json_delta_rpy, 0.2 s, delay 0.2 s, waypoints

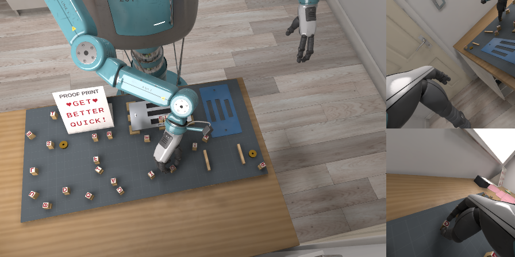R 605 4 48, 23 13 -97, 50 -86 1, 10, tips 15 29 124, 16 65 125, 6 43 74. L 311 482 170, 0 0 -100, -100 0 0, 96, tips 15 12 123, 21 -106 124, 4 -106 125. Base. Camera 868 -30 876, -41 14 -90, 22 97 5

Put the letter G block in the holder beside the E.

{"right": {"position": {"x": 0.5, "y": -0.1, "z": -2.4}, "rotation": {"roll": 0.0, "pitch": 0.0, "yaw": 0.9}, "grip": 0.07, "thumb": {"thumb_x": 0.0, "thumb_y": 4.0, "thumb_z": 0.0}, "index": {"index_x": 0.0, "index_y": -4.0, "index_z": 0.0}, "middle": {"middle_x": -0.1, "middle_y": 0.5, "middle_z": -0.4}}, "left": {"position": {"x": 0.0, "y": -0.1, "z": 0.0}}, "base": {"forward": -0.1, "left": -0.7, "turn_left": 0.0}}
